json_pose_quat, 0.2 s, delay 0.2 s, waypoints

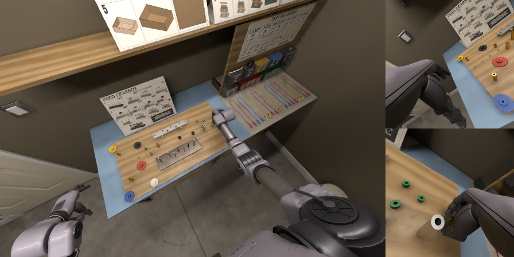R 594 -440 31, 0 0 -100, 97 -26 0, 27, tips 14 25 124, 22 66 126, 5 68 125, -12 61 122, -31 62 109. L 439 389 206, 0 0 -100, -100 0 0, 96, tips 15 12 123, 26 -105 124, 5 -106 125, -16 -106 122, -40 -102 103. Base. Head -29 62. Camera 216 -32 871, 41 -23 -88, -49 -87 0
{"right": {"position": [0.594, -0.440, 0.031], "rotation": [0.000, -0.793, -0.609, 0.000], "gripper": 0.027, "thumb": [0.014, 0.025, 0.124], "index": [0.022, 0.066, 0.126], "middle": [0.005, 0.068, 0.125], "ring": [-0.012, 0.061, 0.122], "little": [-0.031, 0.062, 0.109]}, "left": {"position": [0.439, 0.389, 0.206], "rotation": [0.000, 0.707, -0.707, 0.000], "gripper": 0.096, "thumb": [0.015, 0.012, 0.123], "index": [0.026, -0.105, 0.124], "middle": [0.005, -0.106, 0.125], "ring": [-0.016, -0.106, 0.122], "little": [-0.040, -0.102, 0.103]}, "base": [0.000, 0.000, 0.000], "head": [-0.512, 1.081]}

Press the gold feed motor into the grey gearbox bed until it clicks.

{"right": {"position": [0.558, -0.443, 0.081], "rotation": [0.001, -0.791, -0.611, -0.001], "gripper": 0.012, "thumb": [0.018, 0.051, 0.116], "index": [0.021, 0.048, 0.119], "middle": [0.005, 0.058, 0.122]}, "left": {"position": [0.439, 0.388, 0.207]}, "head": [-0.510, 1.079]}
